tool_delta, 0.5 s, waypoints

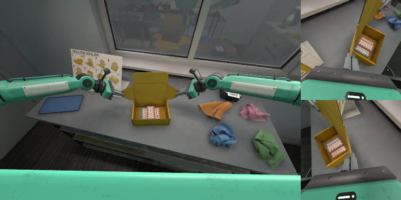R 167 504 471, -64 71 29, 41 0 91, 2. L -168 504 466, 65 70 27, 40 -2 -92, 2. Base. Head 1 50. Camera 678, 0 77 64, 100 0 0

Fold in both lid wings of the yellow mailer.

R504471505466500533498 L504530505532499466498
